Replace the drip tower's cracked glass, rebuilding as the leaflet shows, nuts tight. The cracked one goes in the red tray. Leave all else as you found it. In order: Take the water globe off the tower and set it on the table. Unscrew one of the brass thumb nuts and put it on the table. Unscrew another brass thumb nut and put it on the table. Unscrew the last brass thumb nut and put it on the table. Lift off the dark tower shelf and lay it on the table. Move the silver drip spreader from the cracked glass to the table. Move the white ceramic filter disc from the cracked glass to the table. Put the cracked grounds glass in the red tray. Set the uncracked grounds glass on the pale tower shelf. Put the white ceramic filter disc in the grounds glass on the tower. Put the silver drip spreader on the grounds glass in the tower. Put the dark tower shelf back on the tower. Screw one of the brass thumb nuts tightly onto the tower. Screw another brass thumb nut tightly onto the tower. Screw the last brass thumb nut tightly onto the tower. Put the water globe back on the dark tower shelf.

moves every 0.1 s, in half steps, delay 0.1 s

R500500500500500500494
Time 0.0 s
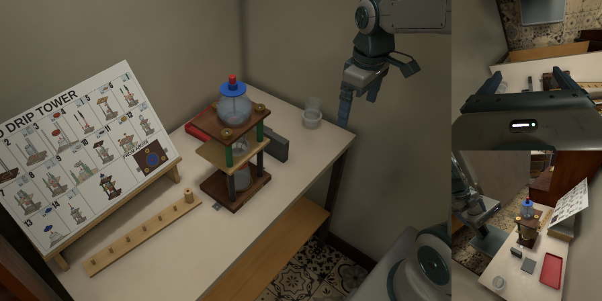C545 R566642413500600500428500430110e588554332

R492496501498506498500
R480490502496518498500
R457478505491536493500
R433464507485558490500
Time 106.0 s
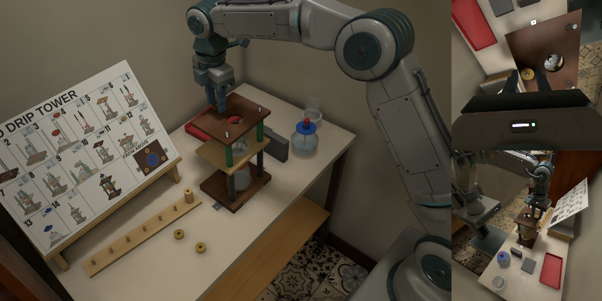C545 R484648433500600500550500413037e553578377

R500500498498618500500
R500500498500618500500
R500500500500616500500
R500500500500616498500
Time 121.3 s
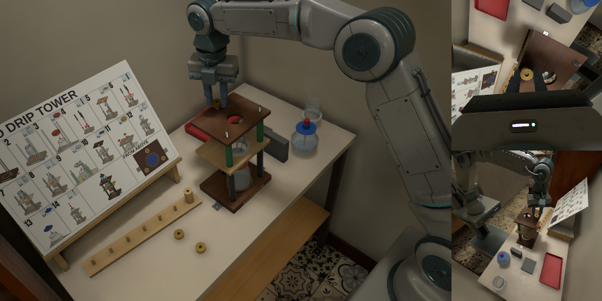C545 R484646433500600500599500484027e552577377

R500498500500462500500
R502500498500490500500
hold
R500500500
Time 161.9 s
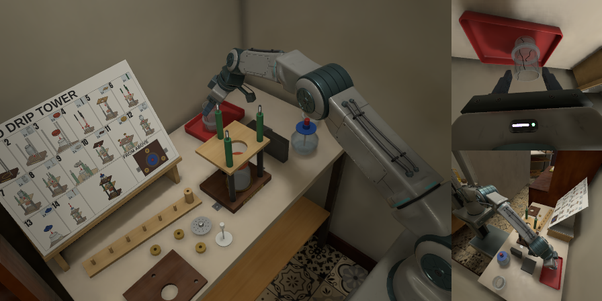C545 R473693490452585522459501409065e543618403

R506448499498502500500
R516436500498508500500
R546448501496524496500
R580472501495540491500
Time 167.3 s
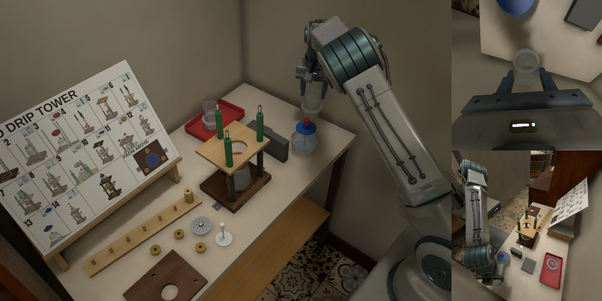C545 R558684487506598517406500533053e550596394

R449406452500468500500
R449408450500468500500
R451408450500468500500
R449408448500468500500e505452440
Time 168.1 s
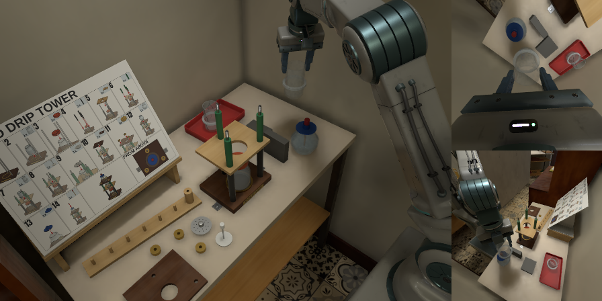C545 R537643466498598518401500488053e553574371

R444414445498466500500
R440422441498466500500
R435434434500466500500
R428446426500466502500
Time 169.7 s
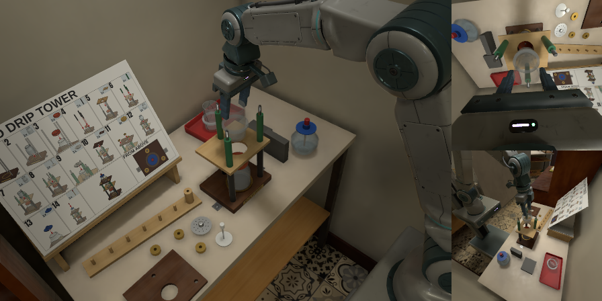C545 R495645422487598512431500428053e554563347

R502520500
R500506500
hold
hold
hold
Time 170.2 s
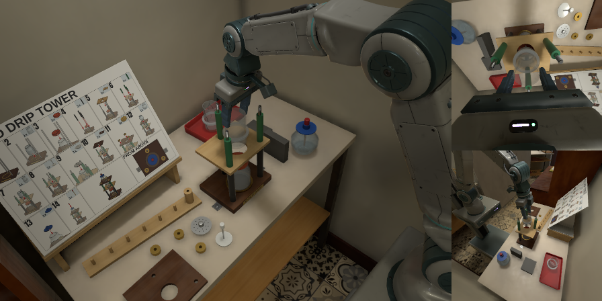C545 R495650423487598512431500428053e553564348

R500508500
R500516500
R500522500498500498500
R500520500
R500520502
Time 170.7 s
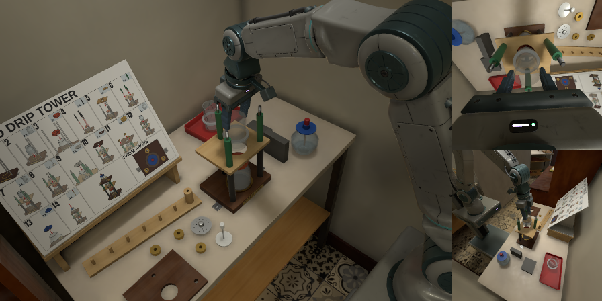C545 R495652423487598512431500428053e552565348

R502516500
R502510500
R500502500
hold
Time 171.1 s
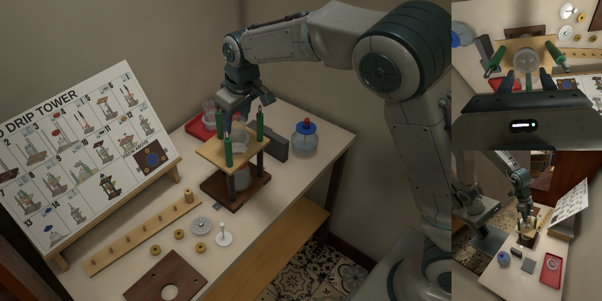C545 R495656423488599512431500428053e551565349

hold
R500508500
R500520500
R500530500
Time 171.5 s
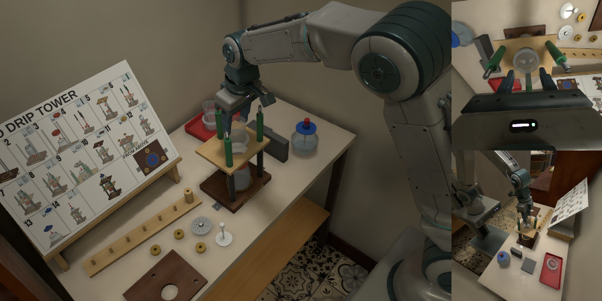C545 R495657423488599512431500428053e551565349

R500532500
R500526498
R500518500
R500508500
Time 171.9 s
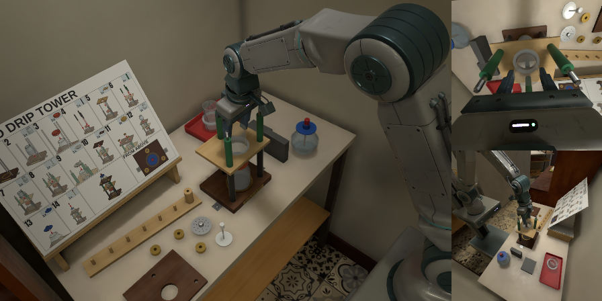C545 R495662423488599512431500428053e549567351

hold
hold
R500502500500500500512
hold
R500502500
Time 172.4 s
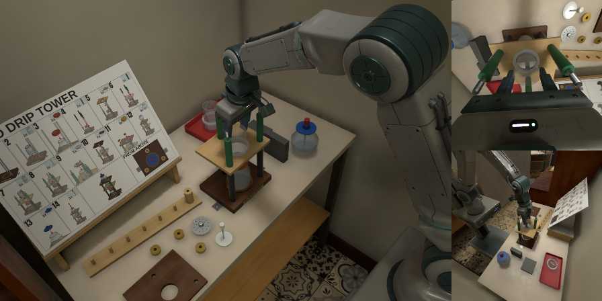C545 R495663423488599512431500428064e548567351

hold
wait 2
R502484500
R502468500
R500444500
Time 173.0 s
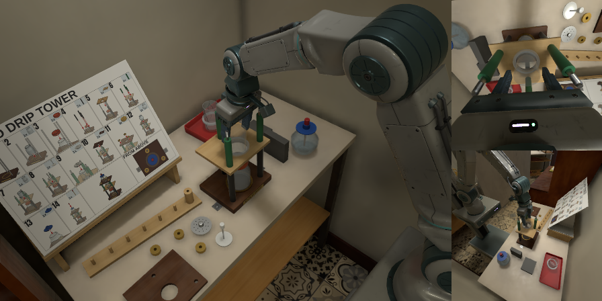C545 R495663423488599512431500428065e549567351

R500428498
R503410492
R508406481
R516430449498500498500
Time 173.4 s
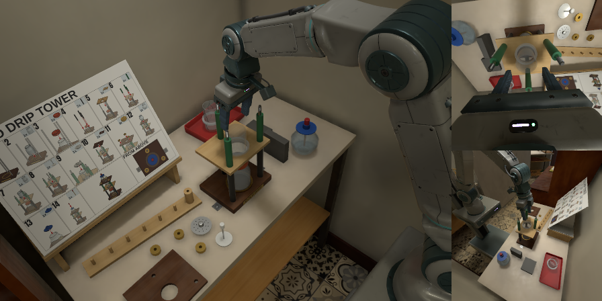C545 R495649422488599512431500428065e553564348

R523468416496500496500
R517516399495500493500
R503550402493498493464
R485580416493498493500
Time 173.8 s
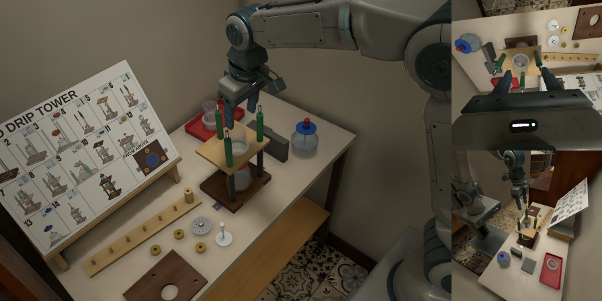C545 R499640408490599510431500428065e563559340

R476592431493500493500
R468600442493500493500
R465604450495500493500e436524501
R463604450494500495500e430530500
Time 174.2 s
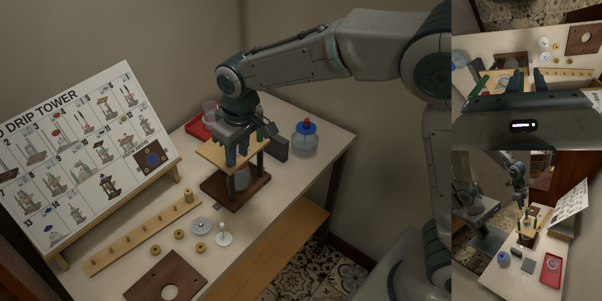C545 R495658393495600505431500427029e558560338

R463602452494500495500
R465598454494500495500
R466592458494500495500
R476568467
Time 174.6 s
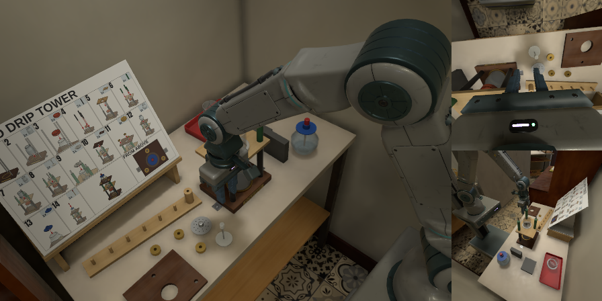C545 R487679383499600502431500427029e544567339

R484544480
R493520491
hold
R500500500
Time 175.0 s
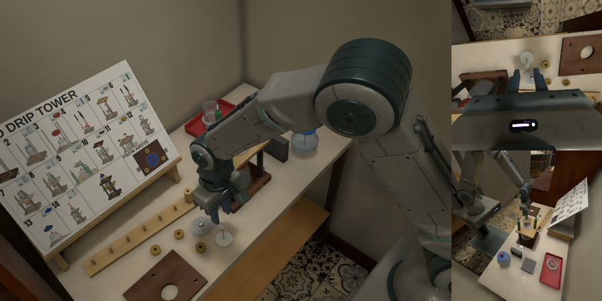C545 R484690378500600500431500427029e536571339

hold
hold
hold
R500510500
R500524500
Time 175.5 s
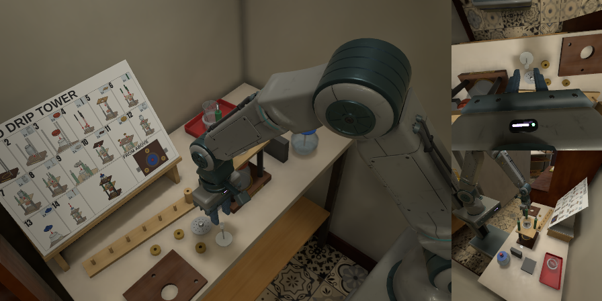C545 R484690378500600500431500427029e536571339

R502534502498500498500
R502536502
R500532502
R500524500
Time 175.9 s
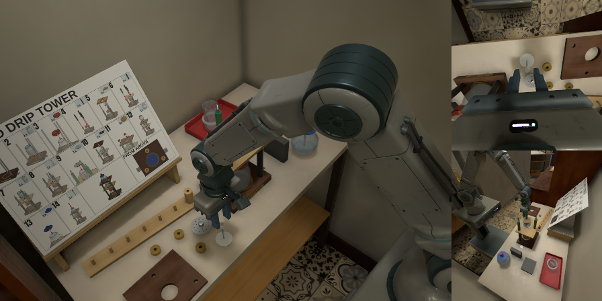C545 R484696378501600500431500427029e533574341

R500514500
hold
hold
hold
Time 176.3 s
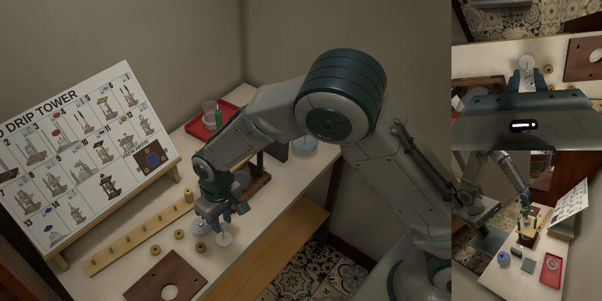C545 R484700378501600500431500427029e531576342

R500498500500500500472
hold
R500500500
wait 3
R500486500
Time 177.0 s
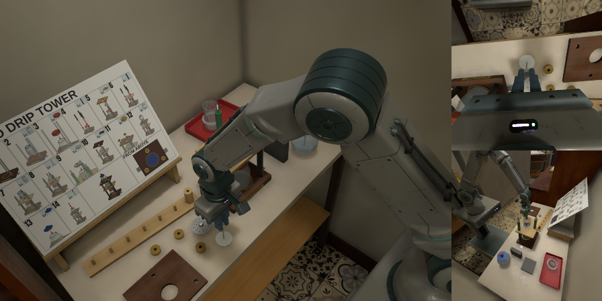C545 R484699378501600500431500427011e531576342

R500468500
R504438502
R507416507
R514398516
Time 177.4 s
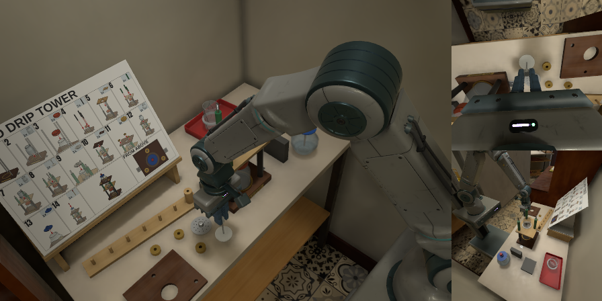C545 R484691378501600500431500427011e535573340

R522392521
R525392525500500500500
R525392525
R525392525
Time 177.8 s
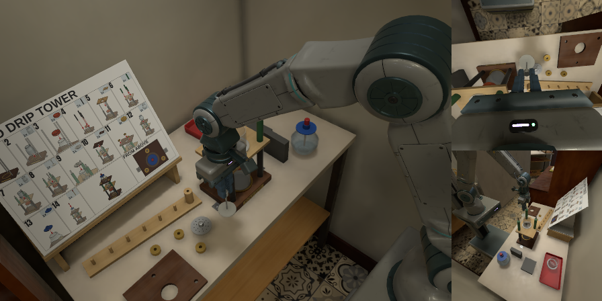C545 R488669383500600500431500427011e547565338

R525392525
R527392527
R525392527
R525394529
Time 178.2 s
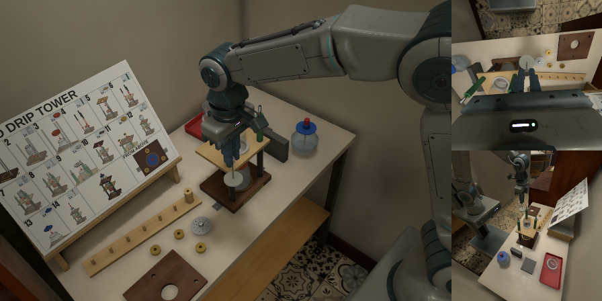C545 R493647388500600500431500427011e559560337

R524396533
R521402547
R515414564
R503446585e458518530
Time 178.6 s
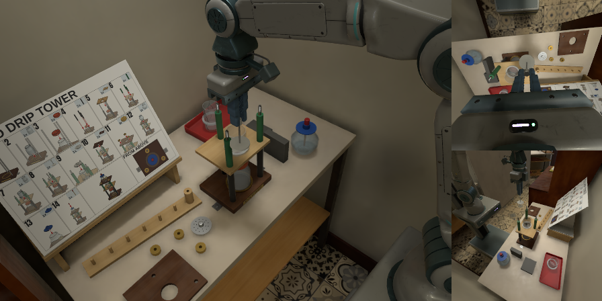C545 R498626396500600500431500427011e564558337

R493482602
R484518605500500500500
R485542597
R489568565
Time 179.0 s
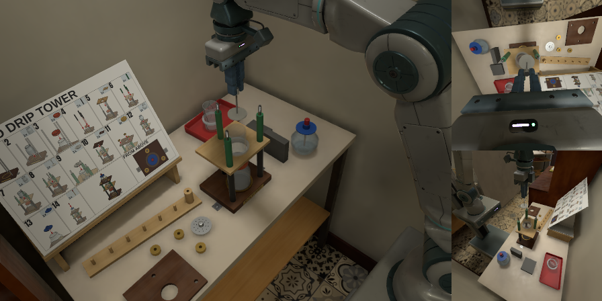C545 R496623416501600499431500427011e554563346

R494582532
R499570510
R500546502
R500522500
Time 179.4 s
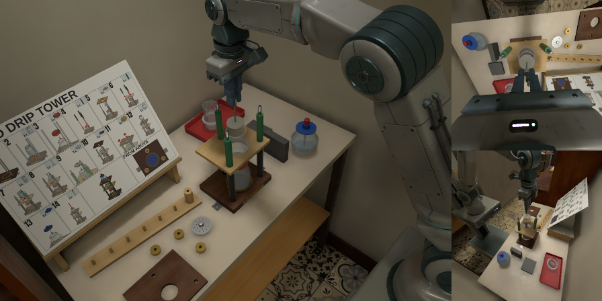C545 R495637422501600500431500427011e548568352

hold
hold
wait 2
R500508500
R500516502
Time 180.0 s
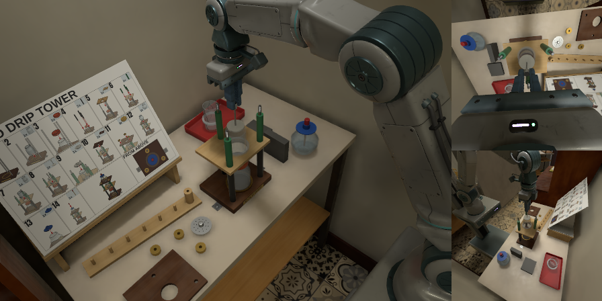C545 R495639422500600500431500427011e548568352

R500522502
R500520500
R500518500
R500514500
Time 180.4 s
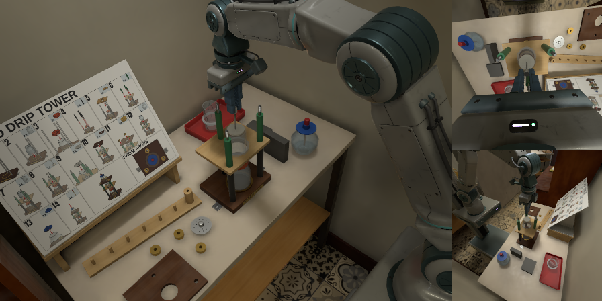C545 R495643422501600500431500427011e547568353

R500510500
hold
hold
hold
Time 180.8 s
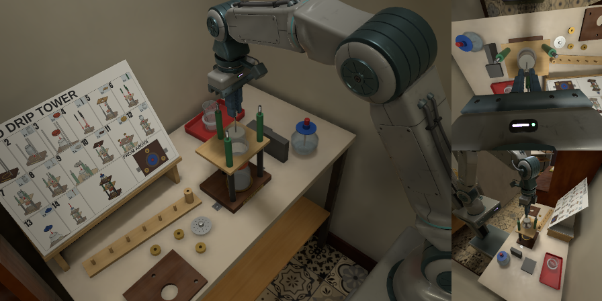C545 R495645422500600500431500427011e547569353

R500514500
R500530500
R500550500
R500558500
R500556500
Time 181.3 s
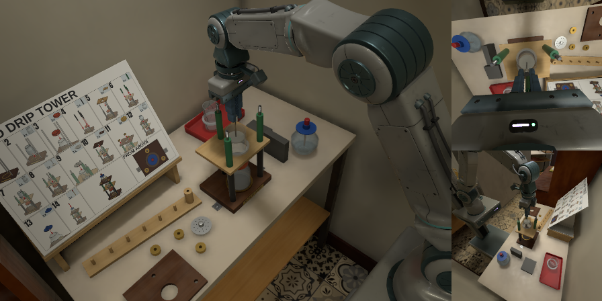C545 R495651422500600500431500427011e546569353

R500544500
R500534500502502502500
R502530500
R500526500500500500500
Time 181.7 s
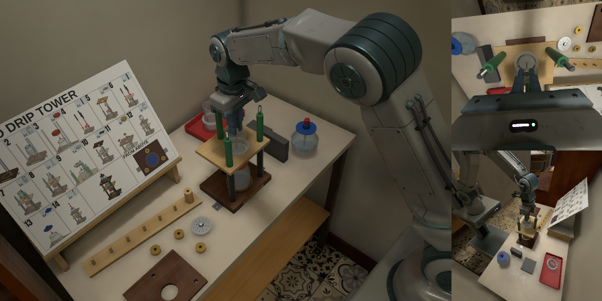C545 R495660422500600500431500428011e543571355

R500522500
R500514500
Re492502497
hold
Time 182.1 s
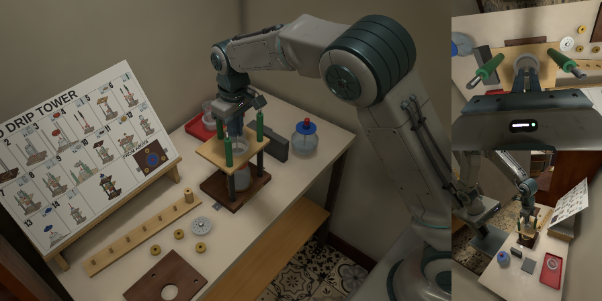C545 R495665422500600500431500428011e542572356

hold
R500504500500500500510
R500504500500500500507
hold
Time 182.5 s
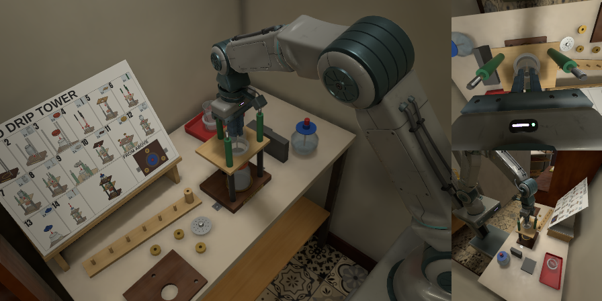C545 R495665422500600500431500428021e541572355

hold
R500498500
hold
hold
R500486500
